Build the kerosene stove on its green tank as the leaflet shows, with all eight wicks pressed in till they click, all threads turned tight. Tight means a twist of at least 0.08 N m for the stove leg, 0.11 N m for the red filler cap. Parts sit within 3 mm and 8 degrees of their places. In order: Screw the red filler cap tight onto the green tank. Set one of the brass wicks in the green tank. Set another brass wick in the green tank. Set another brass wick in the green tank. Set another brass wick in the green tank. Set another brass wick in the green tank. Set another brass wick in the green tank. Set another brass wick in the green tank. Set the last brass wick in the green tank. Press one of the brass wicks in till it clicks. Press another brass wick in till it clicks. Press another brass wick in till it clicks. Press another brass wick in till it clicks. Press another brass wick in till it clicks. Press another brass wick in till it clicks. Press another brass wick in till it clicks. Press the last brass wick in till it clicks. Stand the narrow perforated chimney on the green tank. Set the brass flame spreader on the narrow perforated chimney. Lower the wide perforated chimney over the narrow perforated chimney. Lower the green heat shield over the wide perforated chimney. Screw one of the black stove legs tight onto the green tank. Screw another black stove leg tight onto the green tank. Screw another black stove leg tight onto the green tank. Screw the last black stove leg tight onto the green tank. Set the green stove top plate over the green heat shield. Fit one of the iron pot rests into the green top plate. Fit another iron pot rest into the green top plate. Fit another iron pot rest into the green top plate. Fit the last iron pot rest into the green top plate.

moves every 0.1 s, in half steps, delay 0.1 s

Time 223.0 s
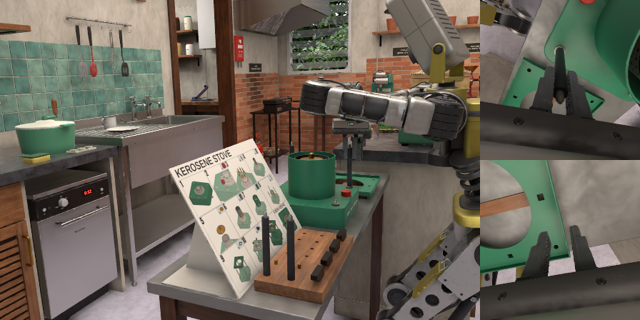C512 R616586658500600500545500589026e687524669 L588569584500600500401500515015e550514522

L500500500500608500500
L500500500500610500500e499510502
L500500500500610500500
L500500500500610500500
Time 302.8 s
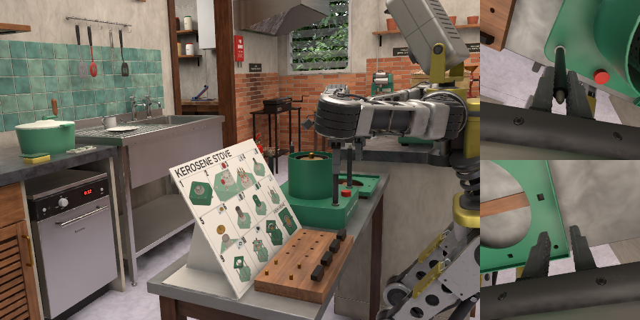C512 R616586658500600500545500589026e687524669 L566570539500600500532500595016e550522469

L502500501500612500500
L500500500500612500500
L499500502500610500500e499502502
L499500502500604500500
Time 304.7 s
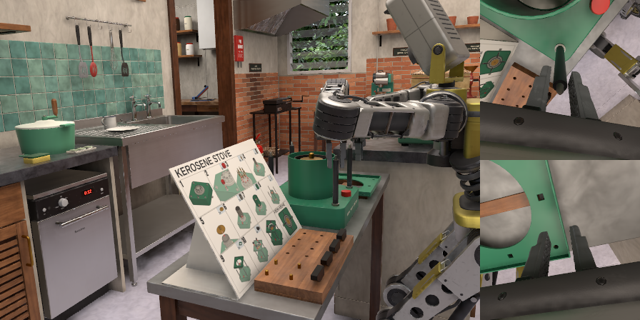C512 R616586658500600500545500589026e687524669 L566564539500600500600500492024e550522470

L503454529500490500500
L505472557500478500503e485468560
L506484583500468500500
L506492598500464500500
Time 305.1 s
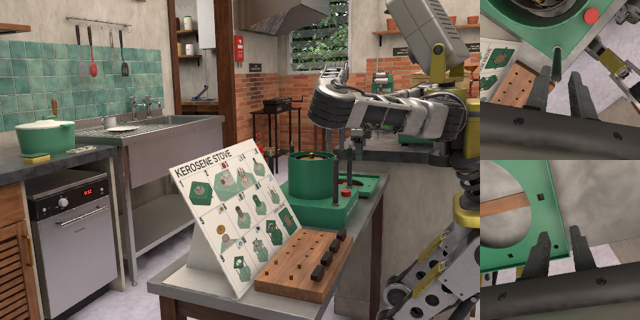C512 R616586658500600500545500589026e687524669 L567554545500600500600500500025e548516477

L508498603500464500500
L508500603500462500500
L508502603502462501500e508484596
L508504603502462501500e516482593
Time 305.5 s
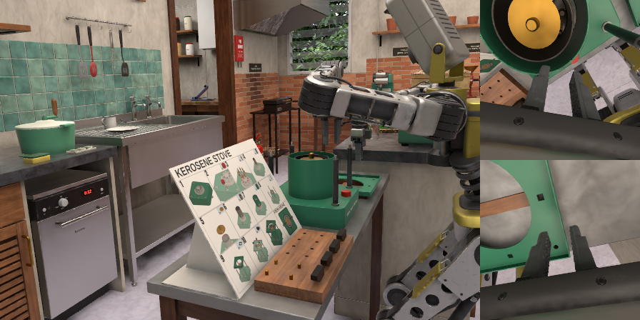C512 R616586658500600500545500589026e687524669 L568553567500600499596500528027e546512500

L508510603502462501500e521490595
L506518602502464501500e525498590
L506532598502464501500
L506544591502462501500
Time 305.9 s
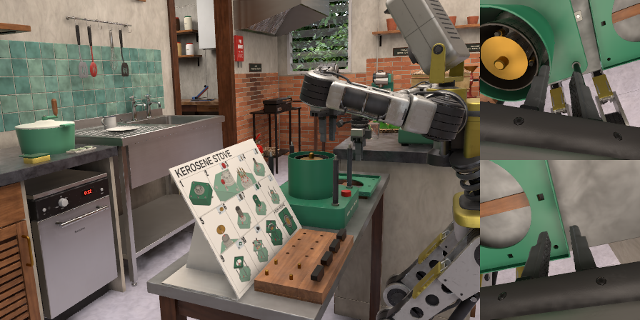C512 R616586658500600500545500589026e687524669 L570555590500600499584500554027e551509521

L506562579500462500500
L504578565502462501500
L503590546502462501500e516542540
L501594528502464501500e510542527
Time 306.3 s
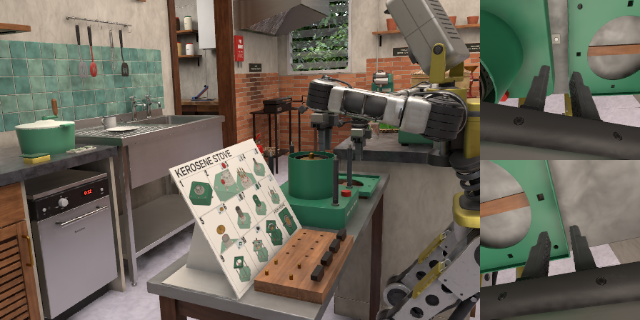C512 R616586658500600500545500589026e687524669 L572566606500600499568501573027e557516537

L500582513502472501500e502538511
L499560504500480500500
L500532500500488500500
hold
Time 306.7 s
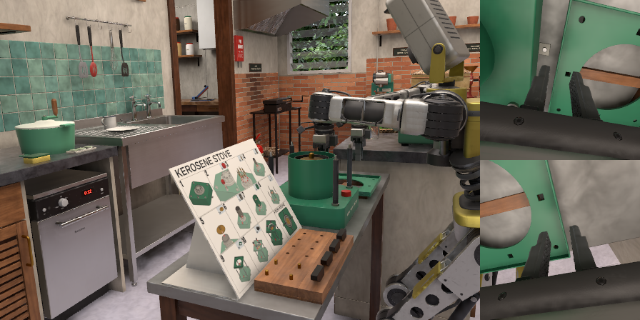C512 R616586658500600500545500589026e687524669 L572585611500600499547501588027e558524541

hold
hold
R500522500 L498522499
R500544500 L498544499
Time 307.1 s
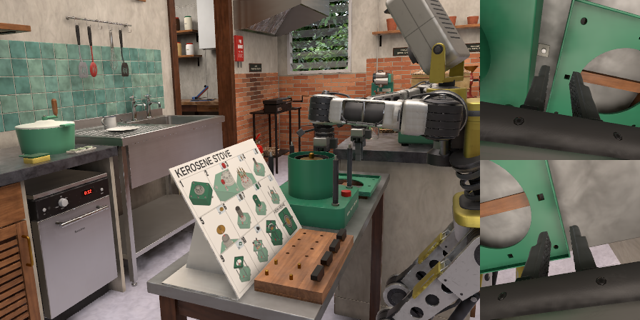C512 R616587658500600500545500589026e687524669 L572587611500600500545500589027e558524541

R500560500 L499560502
R500564500500498500500 L501564503
R500552500 L500554500
R500534500 L500534500
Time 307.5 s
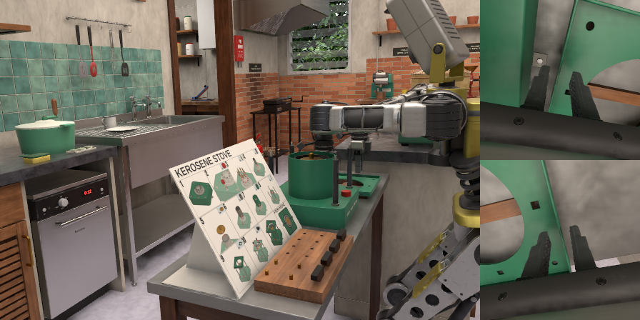C512 R616600658501600500545500589026e685525669 L572600612500600499545500589027e559531542

R501518498 L500518500e501502498
R500510500 L500510500
hold
hold
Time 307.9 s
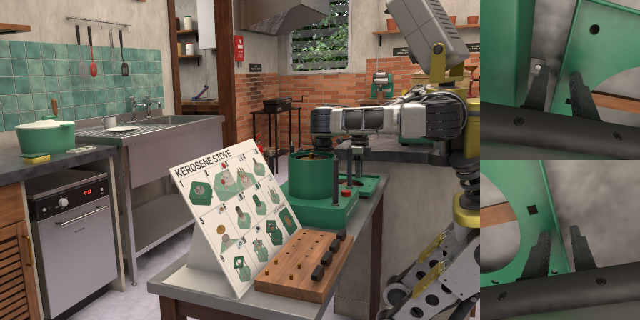C512 R616604658500600500545500589026e684526670 L572604612500600500545500589027e559533542

R500498500500500500474 L500500500500500500473
hold
R500500500
L502500501
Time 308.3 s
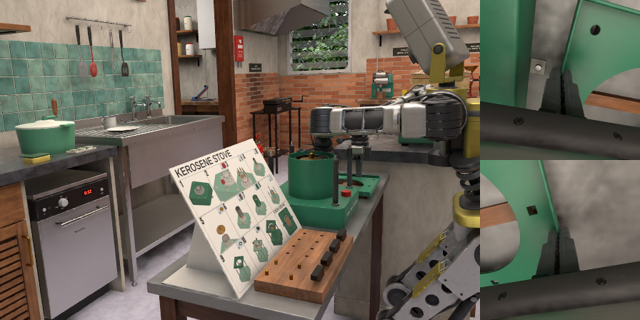C512 R617604658500600500545500589002e684526670 L572604611500600500545500589002e559533542

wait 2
R499490497 L502490501
R499478497 L502476501
R498450499 L502450501
R498426499 L502426501
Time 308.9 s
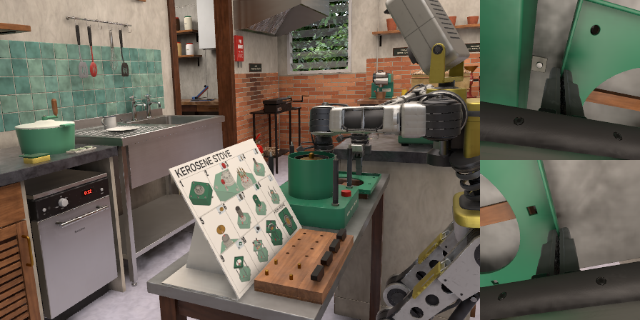C512 R617600658501600500545500589003e684526670 L572601611500600499545501589003e559532542

R498412499 L502410501
R498406499 L500406500e499448496
R498406499 L500404500e501446492
R497406497 L499404497e503450492
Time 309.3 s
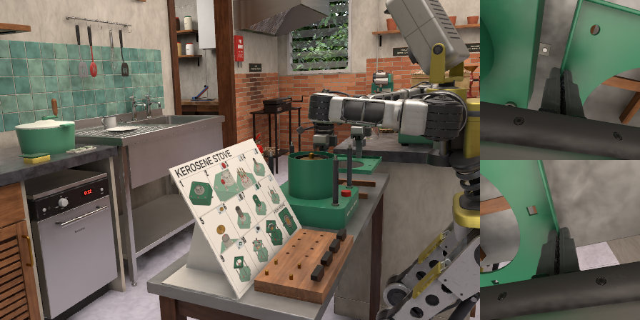C512 R616584658500600500545500589003e687525669 L572584611500600500545501589003e558523541

R493406489 L495406490e500452487
R486410480 L490410481501500498500e497454480
R478416467 L480416467
R469424455 L471424456
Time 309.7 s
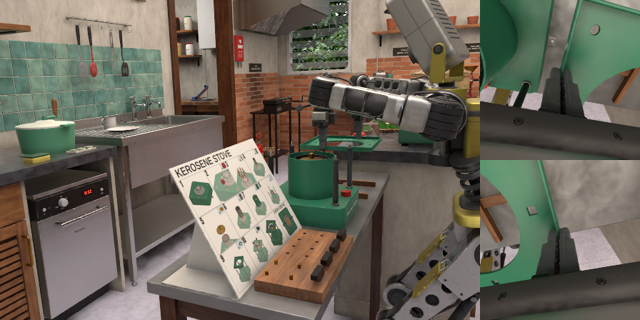C512 R614562655500600500545500589003e685520669 L570562608500600500544500590003e558513538

R461438443 L465438443500500500500
R458452434 L460452435
R453466428499498502500 L455466429e475484427
R450478425 L455476424
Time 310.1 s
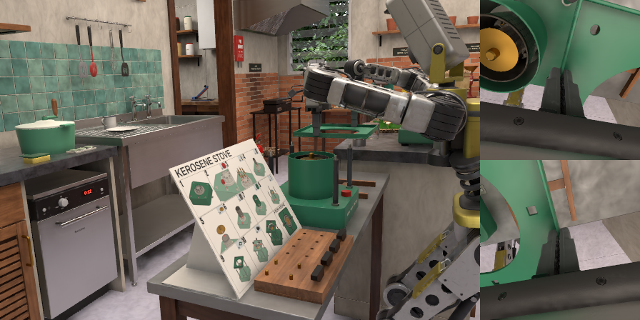C512 R607551644501600500545500589003e673510669 L563551597500600500544500590003e553507526

R449488422 L453486424
R449494422e428458476 L451492423501500498500
R449496422 L451498423
R450498420 L454498422
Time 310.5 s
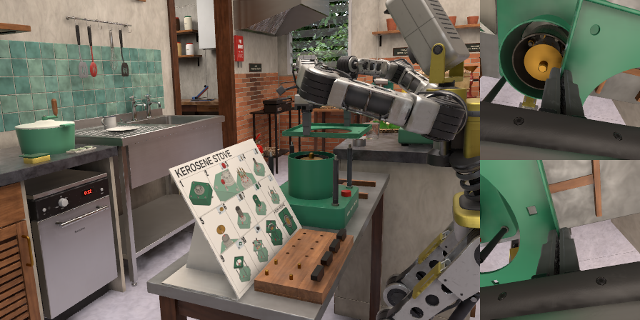C512 R595547625501600500544500590003e657501665 L550548578499600500544500590003e548507509

R450502420 L454500422e495506426
R451502423 L453502424e500504430
R450504425 L453504424
R450506427 L454506426
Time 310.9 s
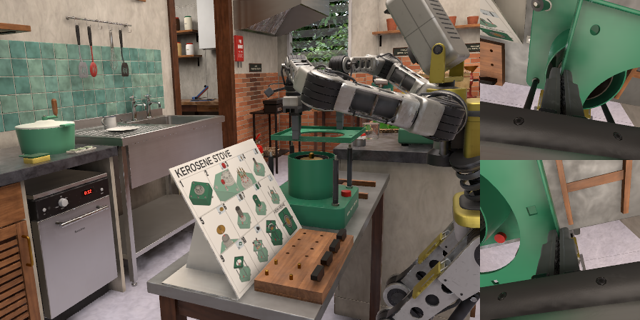C512 R584548608501600500544500590003e640495657 L540548561499600500544500590003e547509493

R458512438 L463512438
R472518454 L474518455
R485514478 L487514476
R494508494 L496508494
